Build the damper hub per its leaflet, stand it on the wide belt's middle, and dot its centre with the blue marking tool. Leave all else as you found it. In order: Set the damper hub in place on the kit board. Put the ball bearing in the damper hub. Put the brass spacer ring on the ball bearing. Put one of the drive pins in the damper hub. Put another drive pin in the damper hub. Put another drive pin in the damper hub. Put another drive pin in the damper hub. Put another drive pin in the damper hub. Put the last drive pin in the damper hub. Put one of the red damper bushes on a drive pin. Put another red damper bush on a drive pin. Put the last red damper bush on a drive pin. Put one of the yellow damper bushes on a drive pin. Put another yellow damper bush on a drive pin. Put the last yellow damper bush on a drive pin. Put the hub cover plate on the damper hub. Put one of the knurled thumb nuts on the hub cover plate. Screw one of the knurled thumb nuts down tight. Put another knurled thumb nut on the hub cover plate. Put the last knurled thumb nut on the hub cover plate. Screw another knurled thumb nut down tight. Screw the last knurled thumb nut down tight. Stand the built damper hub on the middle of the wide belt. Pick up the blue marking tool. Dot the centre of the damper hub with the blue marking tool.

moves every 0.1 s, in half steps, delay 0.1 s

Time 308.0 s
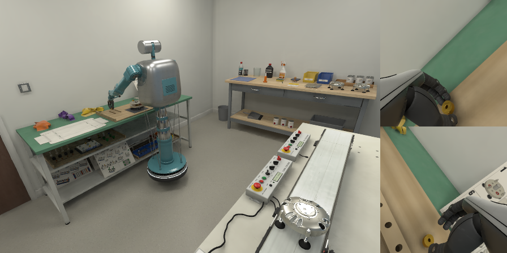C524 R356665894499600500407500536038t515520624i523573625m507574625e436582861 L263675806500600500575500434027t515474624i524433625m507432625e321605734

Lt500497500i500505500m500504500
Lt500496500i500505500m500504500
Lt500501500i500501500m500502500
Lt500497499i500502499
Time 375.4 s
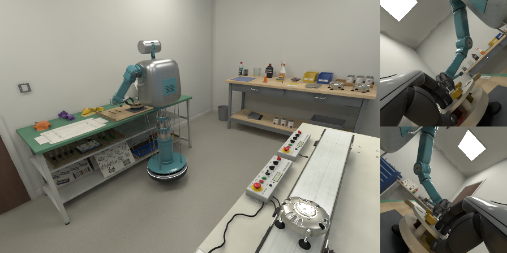C524 R346660819453570447454429447019t515527625i524560625m507561625e439619836 L327660797547571553453571447019t515474624i524442626m506440625e325619705

Rt500504499i500499499m500499499 Lt500492499i499503498m500505499
Rt501513497i499496498m499494498 L500502500i499504498m500506499
Rt502521493i498492496m499491496 Lt501492498
Rt502519494i498491497 Lt501491498i499505499m500507498
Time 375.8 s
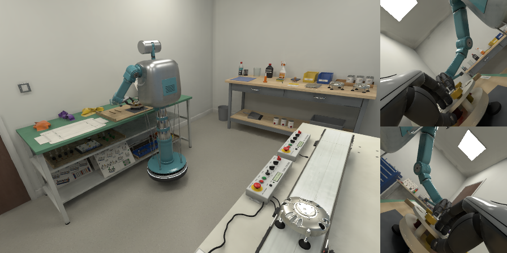C524 R346660819453570447454429447015t515530624i524559625m506561625e439619836 L327660797547570553453571447016t515473624i524443625m507441626e325619705

Rt502516496i499492498m500492497 Lt501490498
Lt501489497i499505498m499507497
R498500499t501516495 Lt501487497m499508497
hold
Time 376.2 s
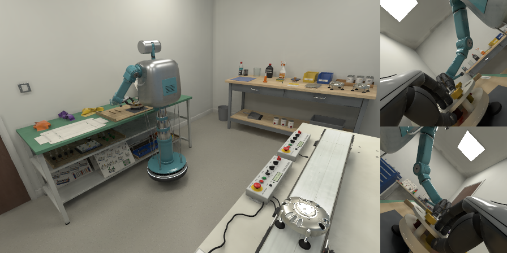C524 R346660819452570446454428448015t515530624i524558625m507560625e439619835 L327659797547570553453571448015t515473624i524444625m506441626e325619705

R498500499t501518494i498492497m499492497 Lt501486496i499506498m499509496
R498484499t502521493i498491496m499491496 L500486500t501485496
R498462499t502523492i498490496m499490496 L499464502t501484496i498507498m499510496
R497444501 L499444502t502481494
R500434504m500493497 L499432502
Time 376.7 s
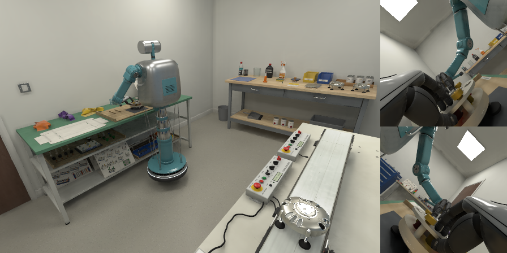C524 R346657819453570446454429448013t515529624i524556625m506558624e440619836 L327657797547570553453571447015t515475625i524446625m506444624e324619704

R497430505t503524492 L495428504t502477493i499504498m500506497
R493424510 L490422511
R488416514e503470533 L486416513t502476493i499505498m500507497
R487408516e496464537 L486408513t502475493e467468498
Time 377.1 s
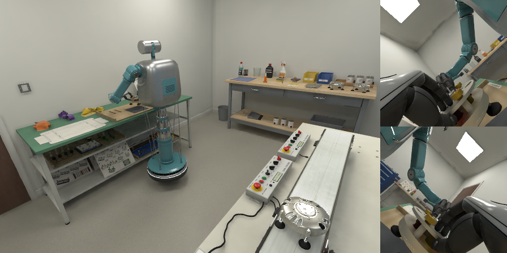C524 R345643820452570446454428448013t515529624i524556625m506558624e443615840 L326643798548570553453571448014t515475624i523446624m506444624e321616701

R486404513e493462535 L486404513t503474492m500508496e465464502
R486404513e490462531 L486404513e467464507
R488406514e487462529 L486406513e468464510
R487408516e485462528 L488408514e470464514
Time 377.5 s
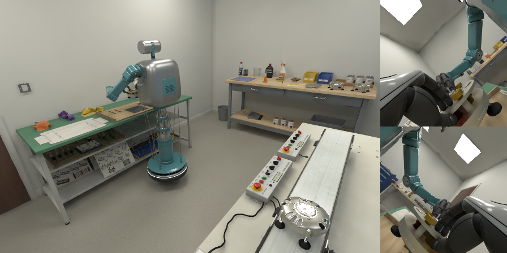C524 R342624823452570446454428448013t515529624i524556624m506558624e442608847 L323624802548570553453571448014t515474625i523446624m506444624e315610701

R488418514e484464526 L489416512e475466514
R490430511e484468521 L490430511e477470513
R495456504e491478513 L494456506e485478508
R499480502e496488507 L499480502
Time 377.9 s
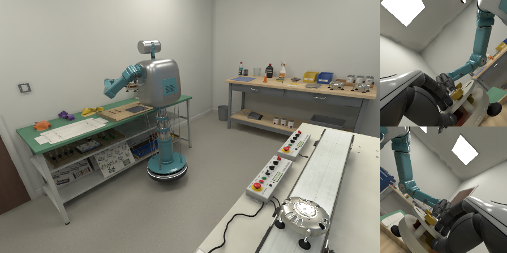C524 R339607826452570446454428448013t515529624i524556624m506558624e439602852 L320607804548570553453572448014t515474625i523447624m506445624e309603704

Re498494504
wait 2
B500500501
B498500503
B497501506
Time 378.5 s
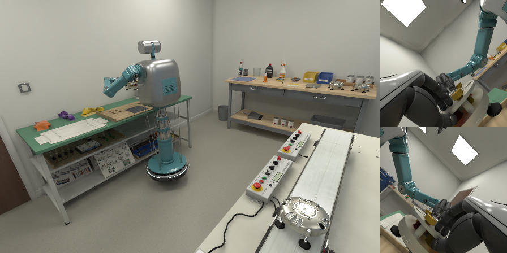C524 R339605827452570446454428448013t515529624i524556624m506558624e439601852 L320604805548570553454572448014t515474625i523447624m506445624e309602704

B495502508
B494503510
Rm499494498 B493503512
B492503514
